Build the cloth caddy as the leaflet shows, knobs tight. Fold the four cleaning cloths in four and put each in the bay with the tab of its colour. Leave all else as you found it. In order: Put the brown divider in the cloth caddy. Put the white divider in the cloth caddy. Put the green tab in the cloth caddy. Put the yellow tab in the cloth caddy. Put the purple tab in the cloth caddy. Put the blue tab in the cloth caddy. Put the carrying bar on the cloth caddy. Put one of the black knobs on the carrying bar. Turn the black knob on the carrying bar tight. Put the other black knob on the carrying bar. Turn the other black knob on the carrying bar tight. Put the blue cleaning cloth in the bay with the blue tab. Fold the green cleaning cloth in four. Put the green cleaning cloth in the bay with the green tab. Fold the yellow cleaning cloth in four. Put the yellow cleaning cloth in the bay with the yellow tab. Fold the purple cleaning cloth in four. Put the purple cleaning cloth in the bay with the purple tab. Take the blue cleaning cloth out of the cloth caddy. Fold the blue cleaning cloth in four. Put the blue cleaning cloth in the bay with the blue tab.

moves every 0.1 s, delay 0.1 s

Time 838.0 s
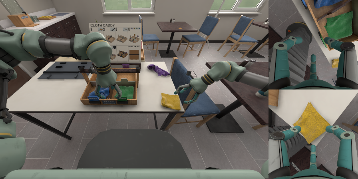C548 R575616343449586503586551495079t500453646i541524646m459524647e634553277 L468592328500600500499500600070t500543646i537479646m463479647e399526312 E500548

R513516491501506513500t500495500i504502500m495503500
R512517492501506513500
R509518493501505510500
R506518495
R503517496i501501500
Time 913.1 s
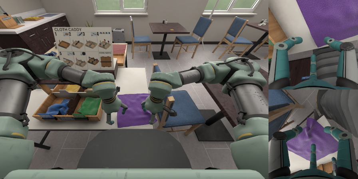C549 R524615308500600500409500459070t500457647i537522647m463522647e593549317 L475615307502600501594498533070t500543647i537478647m463479647e405542313 E500548

R499491498500478500500t500497500i503501500m497501500 L504490498499478501500t500503500i503498500m497498500
R499491498500478500500m498501500e498485500 L504490498499478501500i502499500m498499500
R499491499501479500500t500497500i502501500m498501500 L503491498499478501500t500503500i502499500m498499500
R500491498501480500500m498501500 L503492499500480501500
R500492498500482500500i502501500m498501500 L502492499500482501500i502499500m498499500
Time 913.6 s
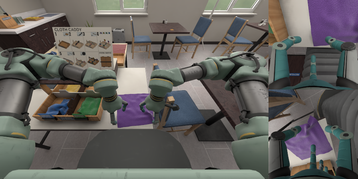C549 R524612308500600500424500435077t500453647i540523647m460523647e593544317 L476612307501600500581499559077t500547647i540477646m460477647e407542314 E500548

R500493498500485500500 L502493499500485501500m499499500
R500494499500489500500 L502494498500489501500
R500495499500493500500 L502496498500493500500
R500497499 L501497499
hold
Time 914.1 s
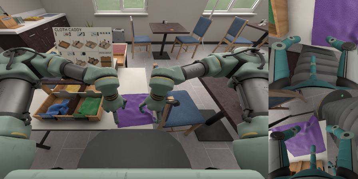C549 R524610307500600500436500423079t500452647i542524647m459524647e593541317 L477610307500600500570500571079t500548647i541476646m459476647e408542314 E500548

hold
L500499499
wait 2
R500499500 L500499500 B499500500
R500499502 L500499502 B497500500
R500499504 L500499504 B495500500
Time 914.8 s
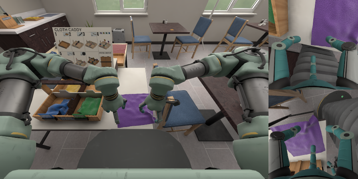C549 R524610307500600500437500422079t500452647i542524647m459524647e593541316 L477610307500600500570500572079t500548647i541476646m459476647e408542314 E500548

R500498506 L500499506 B493500500
R500498509 L501498509 B491500501
R500499512 L501499512 B489500501
R501499514 L501498514 B488501501
R501499516 L501499516 B487501500
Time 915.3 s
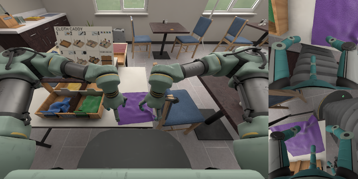C548 R526611310500600500436500423079t500452647i542524647m459524647e595542314 L478611310500600500571500571079t500548647i541476646m459476647e409543314 E500548

R501499518 L500499518 B486500500
R500499519 L500499520 B484500500
R501499520 L501499521 B483500501
R501499521 L501498521 B483500501
R501498522 L501499521 B483500501
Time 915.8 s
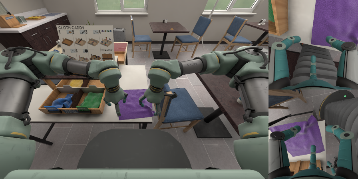C548 R527612321500600500436500423079t500452647i542524647m459524647e596542319 L479611321500600500571500571079t500548647i541476646m459476647e410543320 E500548

R501499523 L501499523 B483500501
R501499523 L501499523 B482500501
R501499521 L501499522 B483500501
R501498520 L501499521 B484501500
R501498519 L501499519 B485501500
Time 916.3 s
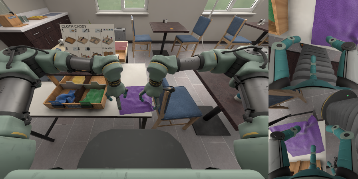C548 R524612329500600500435500424079t500452647i542524647m459524647e592542318 L477612330500600500571500570079t500548647i541476646m459476647e408543320 E500548

R500499519 L501499519 B486500501
R500499517 L501499517 B488500501
R501499514501501500500 L501498515 B490500501
R501499512 L501499513 B491500500
R500499510 L500499510500501500500 B492500500
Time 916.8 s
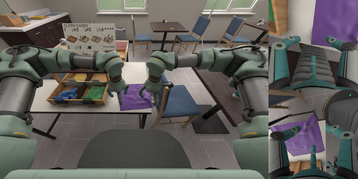C548 R523610333500600500435500424079t500452647i542524647m459524647e590540314 L476610334500600500571500570079t500548647i541476646m459476647e408540317 E500548

R500498507 L500499507 B495500500
R500498504500500500500 B497500500
L500499502
hold
hold
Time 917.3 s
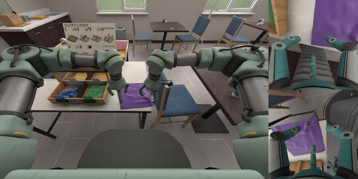C547 R525609340500600500436500424079t500452647i542524647m459524647e592539319 L478609340500600500571500570079t500548647i541476646m459476647e411540320 E500548

hold
hold
R500500497501498500500t500499500 L500500497501498500500
R500502496502496499500t500498500i502501500m498501500 L501501496502496499500
R499504494505492498500 L502504494504491498500
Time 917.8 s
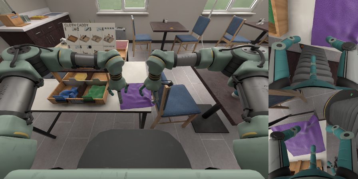C547 R525610339500600501437501423080t500452647i542524647m458524647e592539319 L478610339500600500570500571079t500548647i541476646m459476647e411540320 E500548

R499506492507488497500t500497500i503502500m497502500 L503505492506488497500
R498507489509485497500 L504507489508484497500
R498508488510483497500t500497500i503502500m497502500 L504507488509482496500
R498509487510481496500m498501500 L505508487510480496500
R499510486510481496500t500497500i502502500m497502500 L505509487510480496500
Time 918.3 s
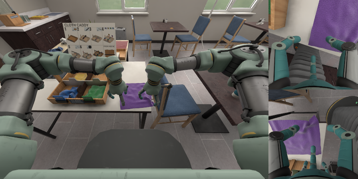C547 R525613336503599512452512413089t500448647i545526647m455526647e591539319 L479612336503599510555490583079t500548647i541476646m459476647e409544319 E500548

R499510486511480496500m498501500 L506510487510480496500
R499510486511481496500t500497500i503502500m497502500 L506510487510480496500
R498510487511480496500 L506510486510480495500
R498510487511481496500t500497500i503501500m497502500 L506509487511480495500t500501500m499500500
R499511487511480496500 L506509487510480495500
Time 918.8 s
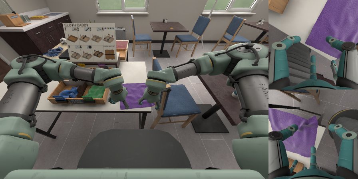C547 R524617332503596526476527407096t500444647i548528647m451528647e589538320 L481616332504597524531476592079t500548647i541476646m459476647e410549320 E500548

R499511487511481496500t500497500i502501500 L506509487510479496500
R499511488509483497500 L506510487510479496500
R499512489508486497500 L506511488510480496500
R500514492505490498500 L504512490508485497500
R500515495 L503513492505490498500
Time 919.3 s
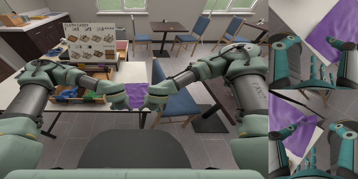C547 R524621329501593538496538407100t500442647i550529647m450529647e586539322 L483620329501593536507464593080t500548647i541476646m458476647e415553322 E500548

R500516497 L501515495
R500517498 L501516497e506507501
R500517499 L500516498e503503501
R500517499 L500516499e503502501
R500516499 L500516499
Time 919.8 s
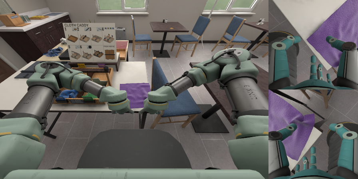C547 R524628328500592539500539408100t500441647i550529647m450529647e585543322 L484626327500592539500461592080t500548647i541476646m458476647e418556323 E500548

R500514499e496511501 L500515499
R500512499 L500513499
R500509499 L500510499
R500507499 L500507499
R500505499 L500505499
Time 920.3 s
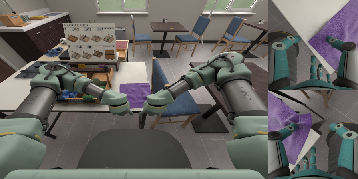C547 R524633328500592539500539408100t500441647i550529647m450529647e584548323 L484632328500592539501461592080t500548647i541476646m458476647e419559323 E500548

R500504499 L500504498
hold
hold
L500500499
hold
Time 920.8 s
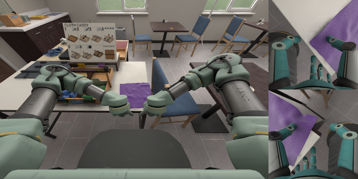C547 R524634328500592539500539408100t500441647i550529647m450529647e584549323 L484633327500592539501461592081t500549647i541476646m458476647e419560323 E500548

hold
Rt500501500
Lt500499499
hold
Rt500503500i498499500m502499500 Lt500497500i499501500m501501500
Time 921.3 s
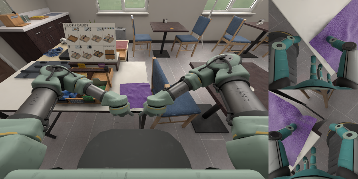C547 R524634328500592539500539408100t500441647i550529647m450529647e584549323 L484633328500592539501461592081t500549646i541476646m458476647e419560323 E500548

R499499498t500506500i494497500m506497500 Lt500495500i494503499m506503499
Rt500503500i499499500m501499500 L499499498t500497500i498501500m502501500
R499498497t500504500i497498500m503498500 L499498497t500495500i495503500m505503500
R499498497t500511500i489493499m512493499 L498498497t500488499i488507498m512507498
R499498497t500504500i497498499m503498499 Lt500499500i499500500m501500500
R499498497t500503500i497499500m502499500 L498498497t500491499i490506498m510506498
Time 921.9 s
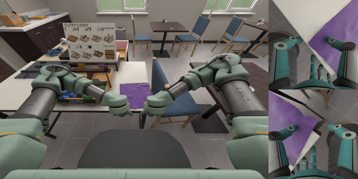C547 R524634328500592539500539408089t500445646i544525647m456525647e583549323 L484633327500592539501461592067t500544646i535480646m465480646e419560323 E500548

R499498497t500501500i498499500m502499500 Lt500483496i482511494m518511494
R499498497t500509500i488493499m512493499
R499498497t500503500i498499500m502499500 L499499498t500484497i485510495m515510495
R499498497t500505500i499500500m501499500 L499499500t500491499i493507498m507507498
R500498498t500505500 L499500500t500496500i499504500m501504500
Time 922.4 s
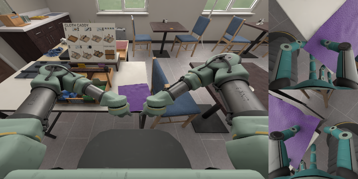C547 R523633327500592539500539408072t500451647i536521646m464521646e583548324 L483632326500592539501461592032t500529644i516487642m483487642e419559323 E500548

R499498498i499499500m501499500 L498500500t500502502i508499503m493499503
R499498498t500505500m502499500 L498500500500499500500t500505502i513496504m487496504
R499498497t500505500i496497500m504498500 Lt500504502i512497504m488497504
R499497497t500505500 L498499499t500503502i508497503m492497503
Rt500505500i496498500m504498500 Lt500500501i501500501m499500501
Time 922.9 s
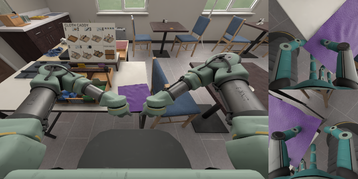C547 R523633327500592539500539408067t500456647i535520647m465520646e582548324 L483632326500592539500461592047t500532646i527484646m473484646e418559323 E500548

R499497497t500505500i497498500m503498500 L498498497t500495499i492505498m508505498
R499498497t500505500i496498500m504498500 Lt500487496i482510493m518510493
R499498496t500505500i496498500m504498500 L498498497t500499500i500500501m501500500
R499498497t500505500i496498500m504498500 L499498498t500494499i494504498m507505498
R499498497t500506500i496498500m504498500 L499498498t500487496i487509494m513509494
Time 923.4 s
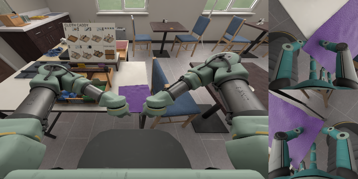C547 R523632325500592539500539408055t500462647i530517647m470517646e582548324 L482631325500592539500461592033t500527645i520488645m480488644e418559323 E500548

R499498497t500506500i496498500m504498500 L499498498t500480492i477514487m523514487
R500498497t500506499i496498500m503498500 L499498498t500482493
R500498497t500506499i496498500m504498500 Lt500488496i487510493m513510493
R500498498t500506500i497498500m504498500 L499499501t500495500i491507496m508507496
R499498498i496497500m504498500 L498499501t500495499m509507495
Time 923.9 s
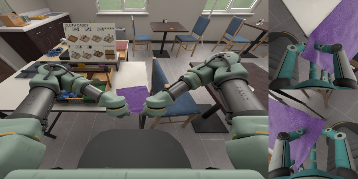C547 R522632325500592539500539408043t500469646i525514646m475515646e582547324 L482631325500592539500461592001t500510639i506495639m494495639e418559323 E500548

R499498498t500505500m504497500 L498499500t500494499m509507496
R499498498t500506500i496498500m504497500 Lt500495500i493506497m508506497
R499498497t500506500i496498500 L498499500t500498501i496504499m504504499
R499498497t500506500i496498500m504498500 L498498500t500505504i509497506m491497506
R499497497t500507499i496498500m504498500 L498498500t500507505i510496506m490496506
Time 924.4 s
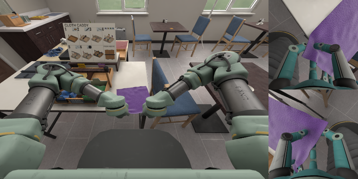C547 R522631324500592539500539408029t500476647i519511647m481511646e581547324 L482630324500592539500461592001t500510642i506495642m494495642e417558323 E500548

R499496498t500507497i493496497m507496497 L498496500t500507505i507497505m493497505
R499495498t500515493i483490491m516490491 L499496500t500498500i496503498m504503498
R499494498t500521489i476486484m524486484 L499495499t500488495i485509491m515509491
R499493499i480488486 L499494499t500481490i477514484m523514484
R499493500i485490490m514491491 L499494500t500483489i478514483m522514483
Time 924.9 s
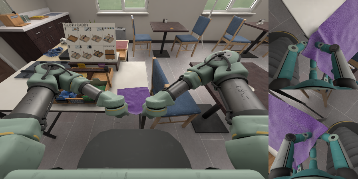C547 R522629323500592539500539408000t500490642i506504641m495504640e581546324 L481629324500592539500461592001t500509644i506495644m494495643e417557322 E500548

R499493500t500511494 L499494500t500485491i481512486
R499493500t500512494i485490489 L499494500m519512486
R500493499m514492490 L499494499
R500494499i484490488 L499494499
R500495499t500513493m515491489 Lm519512485
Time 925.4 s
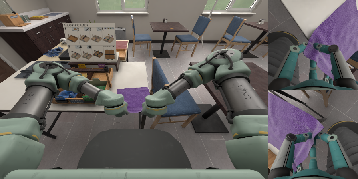C547 R522627324500592539500539408000t500490642i506504642m495503641e581544324 L481627324500592539500461592000t500509644i505496643m494496643e416556322 E500548

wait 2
Rt500513493
Ri483489488
hold
Ri483489487
Rt500514493m516490489
hold
R500498498t500514492m516490488
R500498497499501500500t500515491i482488486m517490487 L500498498499501500500
R500497495498501500500 L500497497498501500500
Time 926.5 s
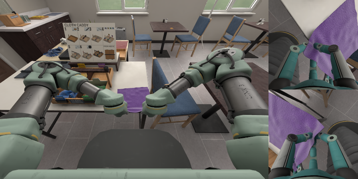C547 R522627324500592539500539408000t500490643i506504643m495503642e581544324 L480627324500592539500461592000t500509644i505496643m494496643e416556322 E500548

R500497494497501500500t500515492 L500497496497501500500
R500496492496501500500 L500496495496501500500
R500495491495502500500 L500496494495502500500
R500494489494502501500 L500495493494502500500
R500494488493503501500t500515491i481488486m517489487e503496498 L500494492493503501500
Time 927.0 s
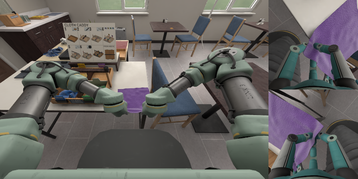C547 R522626322500594535499535406000t500491644i506505643m495504642e581544324 L481626323500593536501464593000t500509644i505496643m494496643e415555322 E500548

R499493487493503501500e505495499 L500493492492503501500
R499493486492503500500e502498499 L500493491492503501500
R499492485491503500500e506499499 L500492491492503500500
R500492484491503500500i481488485 L500493490491503500500
R500492485491503501500 L500493490491503500500
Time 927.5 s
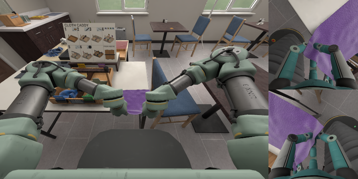C547 R521624316501597525495525403000t500491644i505504643m495503642e583543323 L480624320501597525505475597000t500509644i505496643m494496643e413554321 E500548

R500493485492503501500 L500493491491503501500
R500494487493502501500 L500494492492503501500
R500494488493502500500 L500494493493502501500
R500495490494502500500 L500495493495502500500
R500495491495502500500 L499496494496501500500
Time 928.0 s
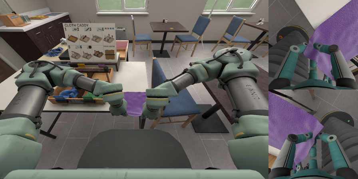C547 R521622312501599516491516402000t500491644i505504643m495503642e584543323 L481622317501599516509484598000t500509644i505496643m494496643e412554321 E500548

R500496493 L500496495497501500500
R500497494497501500500 L500497496497501500500
R500498496
hold
hold
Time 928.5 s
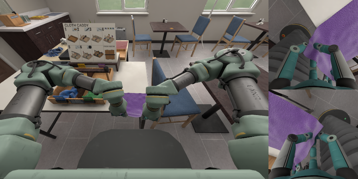C547 R521621309501599511490511401000t500491644i505504643m495503642e585543323 L481621315501599511510489599000t500509644i505496643m494496643e412553321 E500548

hold
R500497500 L500498500
R500496502 L500497501499500500500
R500493505499499500500 L500495503
R500491507498499501500 L500494505498499500500
R500489509497498501500 L500493506498499501500
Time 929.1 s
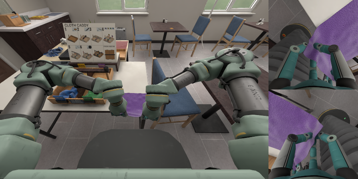C547 R521620310501599510490510401000t500491644i505504643m495503642e585543322 L481621316501600510510490599000t500509644i505496643m494496643e412553320 E500548

R500488510 L500492507497498501500
R500488511497498500500 L500491508497498500500
R500488511497499500500 L500490509497498500500
R500488512497499500500 L500491510497498500500
R500488512497499501500 L500491510497499500500
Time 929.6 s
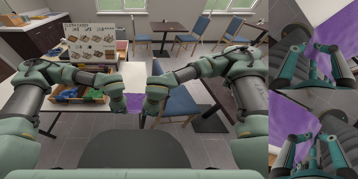C547 R521616314500600506492506401000t500491644i505504643m495503642e588539321 L480618319501600506508494599000t500509644i505496643m494496643e411551320 E500548

R501489513497498501500 L500492511497499500500
R501491514497498500500 L501493511497499500500
R501492514496498500500 L501494512496499500500
R500493515 L501495512496499501500
R500493515496499500500 L500496512496499501500
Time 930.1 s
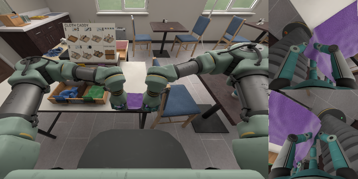C547 R521613319500600502494502400000t500491644i505504643m495503642e589538320 L481616323500600502507498600000t500509644i505496643m494496643e411550320 E500548

R500494516497499500500 L501496512497499500500
R501494516497499500500 L501496512497499500500
R501494516497499501500 L501495512497498500500
R501494516497499501500 L501495512497498500500
R501494515496499501500 L500496512497498500500
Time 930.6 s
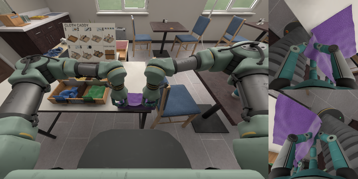C547 R522611326500600497495497400000t500491644i505504643m495503642e590537320 L481615328500600497505503600000t500509644i505496643m494496643e412549321 E500548

R501496515496499500500 L500497513497499500500
R501498515497499500500 L500498513496499500500
R500500515497499500500 L500500512
R500502515497498500500 L500501512497499500500
R500504515497498500500 L500503511497499500500
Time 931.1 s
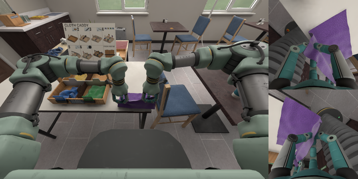C547 R522610331499600493496493400000t500491644i505504643m495503642e589536320 L481614333500600493504507600000t500509644i505496643m494496643e413548321 E500548

R501505515497499500500 L501503512496499500500
R501506515497499500500 L501504512496499500500
R501506515497499500500 L501503512497499500500
R501506515497499500500 L500503511497499500500
R501505515497499500500 L500503511497499500500
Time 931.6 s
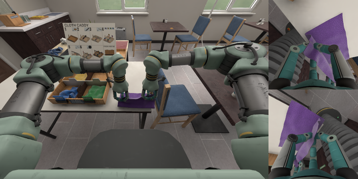C547 R522612338500599488498488401000t500491644i505504643m495503642e587538321 L481616338500599487502513599000t500509644i505496643m494496643e415549322 E500548

R501505515497499500500 L500504511497498500500
R500505515497499500500 L500504511497498500500
R500507514497499500500 L501505511497499500500
R500508513497499500500 L500506511497499500500
R501510512497499500500 L500507510496499500500
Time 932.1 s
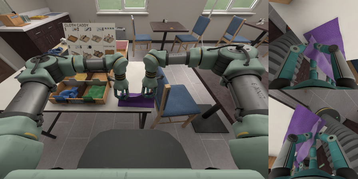C547 R522615343500599484499484401000t500491644i505504643m495503642e584540322 L481617342500599484500516599000t500509644i505496643m494496643e417550322 E500548

R501511511497499500500 L500508509
R501511511496499500500 L500508508496499500500
R500511510 L501508508i482512486
R500511510497499500500 L500507508497500500500
R500511510497499500500 L500507508497500500500
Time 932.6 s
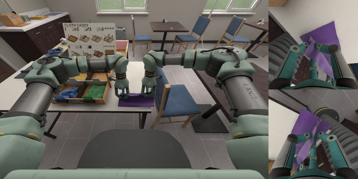C547 R522619348500598479501479402000t500491644i505504643m495503642e580543324 L481621346501598479499521598000t500509644i505496643m494496643e421552323 E500548

R501511509497500500500 L500507507497499500500
R500510508497500500500 L501506506497499500500
R500508507 L501505505
R500506505 L500503504
R500503503499500500500 L500502502499500500500
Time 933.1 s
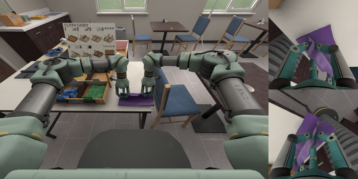C547 R522624352500597475501475403000t500491644i505504643m495503642e576546325 L482624349501597475499525597000t500509644i505496643m494496643e424554324 E500548

R500501501
hold
hold
hold
L500498499501500500500
R500499499501500500500 L500498500
